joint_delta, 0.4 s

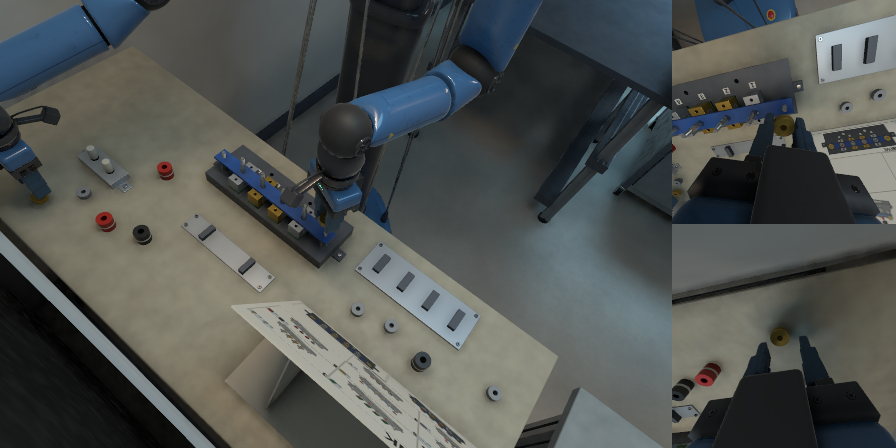R joints 29 28 49 0 -77 -15, 517 -462 844, 0 0 -100, -25 -97 0, 43. L joints -24 -7 110 0 -102 167, 363 88 926, 0 0 -100, 61 79 0, 29. Torso joints 817. Base. Camera 787 203 1588, -53 -12 -84, -41 90 13

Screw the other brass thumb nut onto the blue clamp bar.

R499501489499512501500 L500500500500500500491
